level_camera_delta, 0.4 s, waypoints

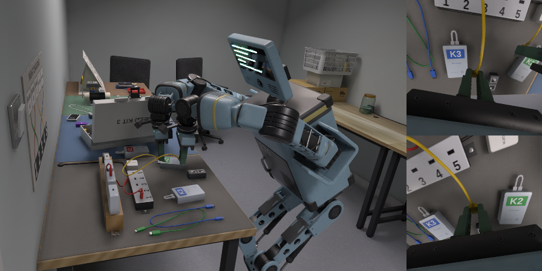R -114 538 1148, 8 100 -3, -20 4 98, 15. L -28 495 1047, -4 99 13, -22 -14 97, 11. Base. Camera 630, 3 35 93, 100 -9 0

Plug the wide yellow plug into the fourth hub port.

R493465517488492549485 L496482499481492541489 B500500500
